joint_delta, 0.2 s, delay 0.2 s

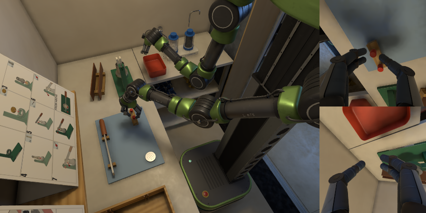R joints 59 3 113 -35 -64 -119, 307 -701 202, 25 -42 -87, 39 87 -30, 34, tips 0 -26 145, 12 25 146, -12 25 147. L joints -52 41 46 -16 -56 -151, 506 -287 90, -9 5 -100, 88 -47 -10, 28, tips 0 23 145, 12 -22 147, -12 -22 147. Torso joints 692. Base. Camera 553 363 993, -18 -58 -80, -94 33 -2

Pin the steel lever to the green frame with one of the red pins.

R500500500500500500501t500500500i500499500m500500500 L498515440487546515501t500500500i500500500m500500500 B500500500
